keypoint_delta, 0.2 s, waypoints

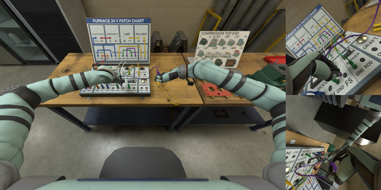R 79 349 386, -50 47 72, -82 0 -57, 3, tips 15 27 91, 16 48 92, 5 38 53. L -152 481 458, 11 99 6, 0 6 -100, 0, tips 13 -32 105, 19 -38 104, 5 -49 106. Base. Head 0 49. Camera 586, 0 80 59, 100 0 0

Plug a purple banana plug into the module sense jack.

R501500501496501496504501502t502507497i501494497m500500500 L523502509476501487476503487t502483494i499503498m500510495 B500500500 E500499
